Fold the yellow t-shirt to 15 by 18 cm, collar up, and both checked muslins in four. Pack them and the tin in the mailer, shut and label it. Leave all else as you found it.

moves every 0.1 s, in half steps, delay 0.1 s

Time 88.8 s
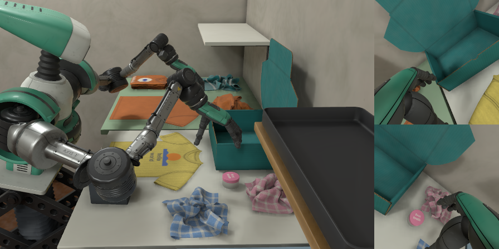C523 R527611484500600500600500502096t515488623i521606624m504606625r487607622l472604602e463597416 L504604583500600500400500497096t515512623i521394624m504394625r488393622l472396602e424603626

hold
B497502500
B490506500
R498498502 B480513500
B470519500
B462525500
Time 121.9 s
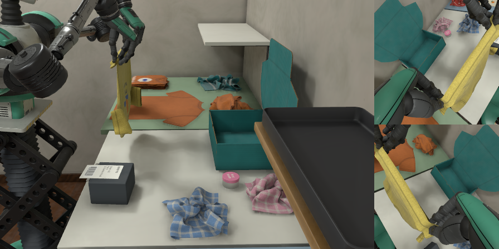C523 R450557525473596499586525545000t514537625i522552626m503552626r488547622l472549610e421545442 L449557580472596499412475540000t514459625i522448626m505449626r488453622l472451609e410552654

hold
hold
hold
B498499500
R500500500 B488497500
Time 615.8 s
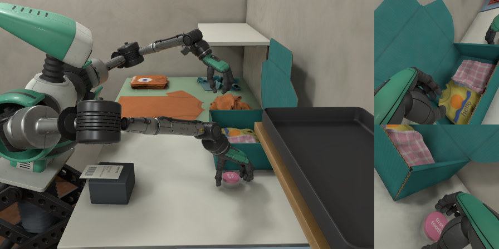C523 R539645488500600500588500547078t515500625i521593626m504594625r488594622l473593608e456570424 L535597570509600500411508545020t515471624i521436625m504436625r487435621l472433609e443576627

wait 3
R498498500
hold
hold
R500498500
hold
Rt500503500i500496500m500495500r500496500l500495501
hold
Ri500496500m500495500r500496500l500494501
Rt500503500i500496500m500495500r500495500l499499499
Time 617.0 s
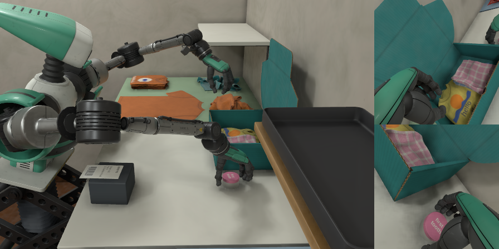C523 R539645488500600500588500547073t515502625i521591626m504590626r488591622l473587610e456569424 L535597570509600500411508545020t515471624i521436625m504436625r487435621l472433609e443576627

Rt500503500i500496500m500495500l499501499
Ri500496500m500495500r500495500l499503498
Rt500503500i500496500m500495500r500495500l499503498
Rt500503500i500496500m500495500r500495500l499503498
Rt500503500i500495500m500495500r500495500l499508498
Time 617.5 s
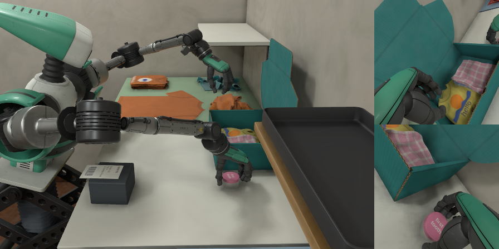C523 R539645488500600500588500547063t515506625i521585626m504583626r488585622l474582611e456569424 L535597570509600500411508545020t515471624i521436625m504436625r487435621l472433609e443576627

Rt500503500i500495500m500495500r500495500
Rt500504500i500495500m500495500r500495500
Ri500495500m500494500r500495500
Rt500504500i500495500m500495500r500495500
Rt500504500i500495500m500494500r500495500
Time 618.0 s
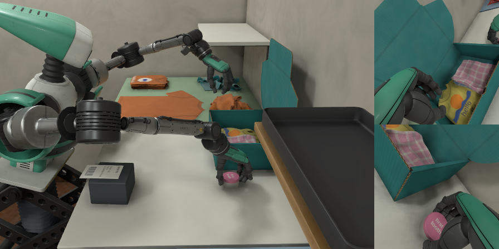C523 R539645488500600500588500547051t515511625i521578626m504575626r488577622l473590609e456569424 L535597570509600500411508545020t515471624i521436625m504436625r487435621l472433609e443576627

Rt500500499i500494500m500500499r500495500
Ri500497500r500495500
Rt500507499i500497499m500497499r500495500
Rt501515499i499495499m500495499
Rt501520498i499492498m500494499l500499500
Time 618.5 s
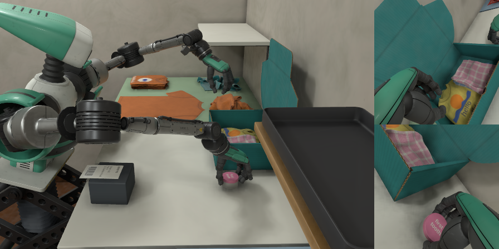C523 R539645488500600500588500547049t515509624i521573626m504574625r488570622l473590609e456569424 L535597570509600500411508545020t515471624i521436625m504436625r487435621l472433609e443576627

hold
Rt501518498i500490498m500492499r500499500
Rl500499500
Rl500498501
hold
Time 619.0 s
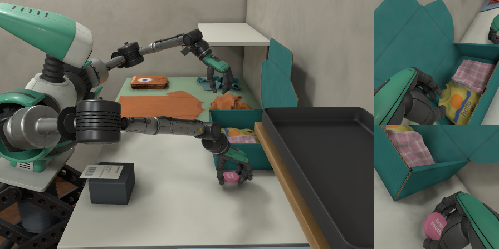C523 R539645488500600500588500547046t516513624i521573625m503573626r488567622l473589609e456569424 L535597570509600500411508545020t515471624i521436625m504436625r487435621l472433609e443576627

hold
Rt500518498l500501500
hold
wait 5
R500484500
R500468500
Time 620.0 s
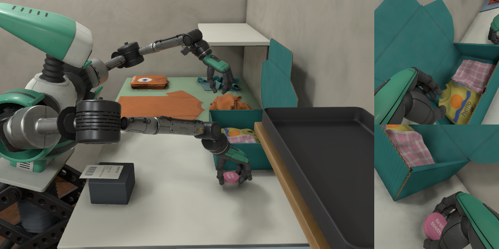C523 R539645488500600500588500547045t515513624i521573625m503573626r488567622l473588610e456569424 L535597570509600500411508545020t515471624i521436625m504436625r487435621l472433609e443576627

R500448502
R497438504m501492497l500502499
R499430506e491474502
R502430509e493472507
R509432516e501478516
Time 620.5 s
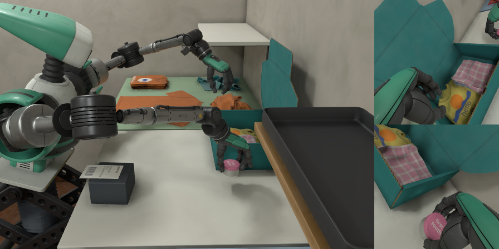C523 R539632488500600500588500547045t515513624i521573625m504573626r488567622l473587610e454565423 L535597570509600500411508545020t515471624i521436625m504436625r487435621l472433609e443576627

R512436521e504482521
R517442528
R521448537500498500500
R523462547500496500500
R524470556500492500500
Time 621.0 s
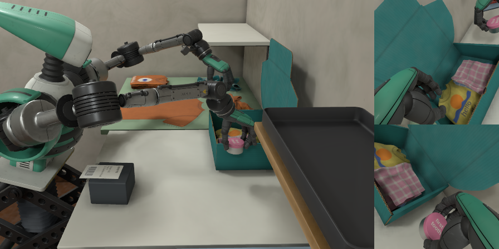C523 R543616495500600500588500548045t515513624i521573625m504573625r488567622l473587610e456561430 L535597570509600500411508545020t515471624i521436625m504436625r487435621l472433609e443575627

R525478562500492500500
R525484562500492500500
R525490562500492498500e520508567
R525496562500494498500
R524502564
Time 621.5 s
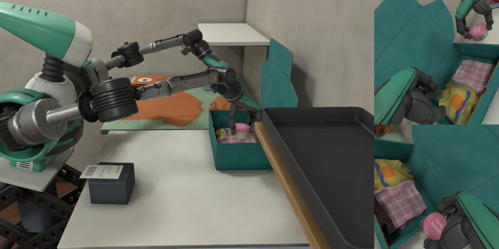C523 R549611508499600500585501553045t515513624i521573625m504573625r488567622l473587610e462563446 L535597570509600500411508545020t515471624i521436625m504436625r487435621l472433609e443575627

R524512564
R523520561
R522528557
R516540544e504550564
R510552531e504552542
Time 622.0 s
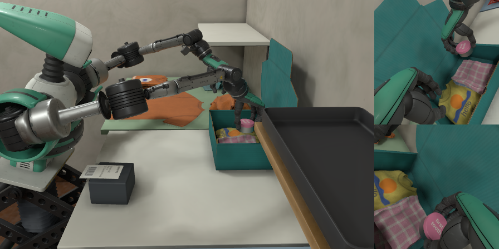C523 R555614524499600500584500555045t515513624i521573625m504573625r488567622l473587610e465571467 L535597570509600500411508545020t515471624i521436625m504436625r487435621l472433609e443575627

R507556516e504544519
R504554509
R501542504
R500530502
R500514500
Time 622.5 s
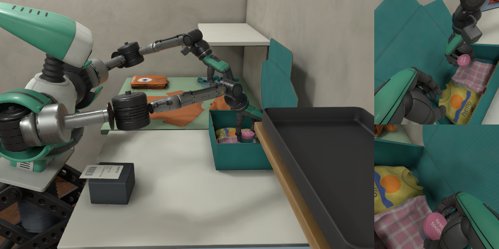C523 R557629531500600500584500554045t515513624i521573625m504573625r488567622l473587610e466582473 L535598570509600500411508545020t515471624i521436625m504436625r487435621l472433609e443575627

hold
hold
hold
R498504500
R498510498
R498518498t501518498m500491497
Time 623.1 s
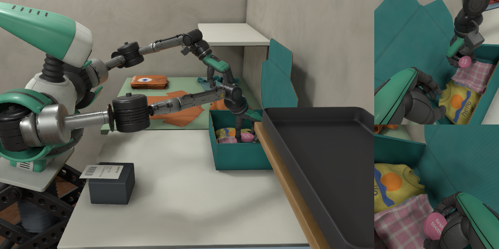C523 R557631531500600500584500554045t515513624i521573625m504573625r488567622l473587610e466583473 L535597570509600500411508545020t515471624i521436625m504436625r487435621l472433609e443575627

R498520498
R498522500
R498522500
R496520499
R498518500e499518494
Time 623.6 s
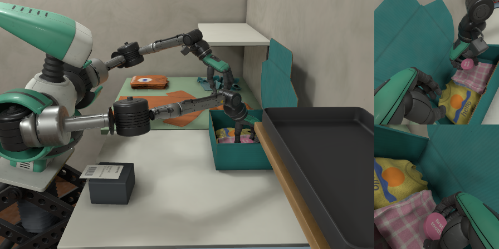C523 R557636530500600500584500554045t515512624i521573625m503572625r488567622l473587610e466585471 L535597570509600500411508545020t515471624i521436625m504436625r487435621l472433609e443575627

R498514498
R498510498
hold
hold
hold
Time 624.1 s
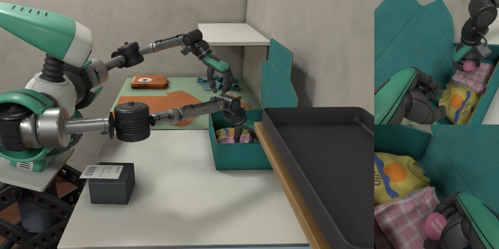C523 R557640530500600500584500554045t515512624i521573625m503572625r488567622l473588610e467588470 L535597570509600500411508545020t515471624i521436625m504436625r487435621l472433609e443575627

R500500500
Rt500509499i500495499m501495498l500501500
Rt500501500i500499500m500499500l500499500
Rt500499500i500501500m500501500r500501500l500501500
Rt500499500i500502500m500502500r500502500l500502499
Rt500499500i500503500m500503500r500503500l500503499
Rt500498500i500503500m500503500r500504500l500503499
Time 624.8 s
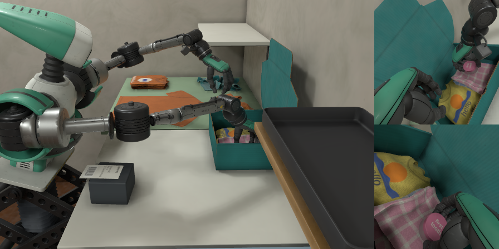C523 R557640530500600500584500554049t515510624i521574625m504574625r488567622l473588609e467588470 L535597570509600500411508545020t515471624i521436625m504436625r487435621l472433609e443575627

Rt500493500i500510500m500511500r500512500l500506498
Rt500493500i500511500m500512500r500517500l500508497
Rt500495500r500516500
Rt500499500l499502499
Rt500502500l499499501
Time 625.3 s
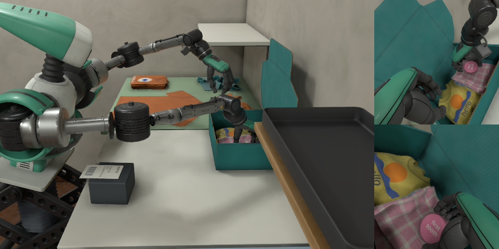C523 R557640530500600500584500554066t515504624i521585626m504585625r488582622l473596607e467588470 L535597570509600500411508545020t515471624i521436625m504436625r487435621l472433609e443575627

Rt500503500l500497501
Rl500497501
Rl500497501
Rl500499500
Rl500499500
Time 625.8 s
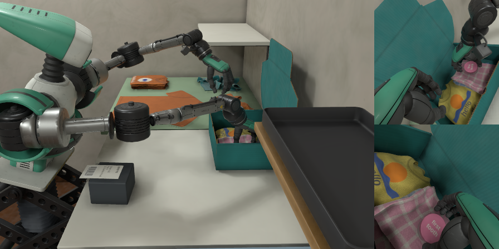C523 R557640530500600500584500554067t515506624i521587625m504588625r488588622l473591608e467588470 L535597570509600500411508545020t515471624i521436625m504436625r487435621l472433609e443575627

R500494500
R500486500
R498476500l499503499
R498468500
R498458500
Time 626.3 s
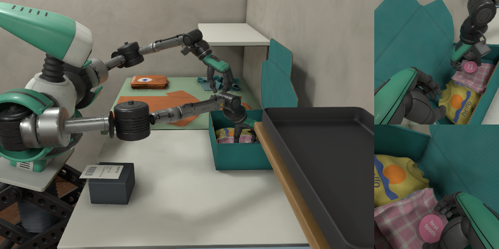C523 R557638530500600500584500554066t515506624i521587625m504588625r488588622l474586610e467587470 L535597570509600500411508545020t515471624i521436625m504436625r487435621l472433609e443575627

R500446502
R498446500
R494454497
R491456492
R486448489
